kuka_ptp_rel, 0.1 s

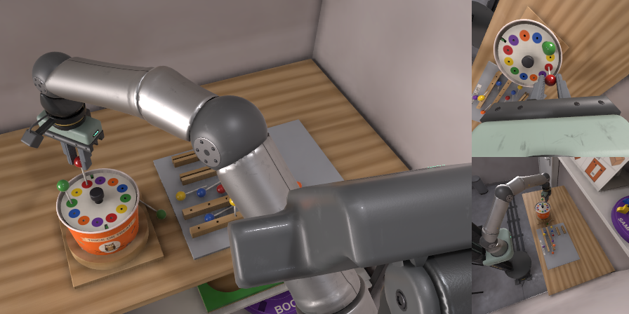R joints -24 38 9 69 -5 70 77, 591 308 220, 5 4 -100, 71 71 6, 22. Torso joints 527. Camera -118 286 944, 61 -28 -74, -39 -92 3

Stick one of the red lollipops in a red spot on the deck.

PTP_REL {A1 -0.25, A2 0.24, A3 -0.17, A4 0.09, A5 -0.29, A6 -0.24, A7 0.21}
GRIP(0.0)
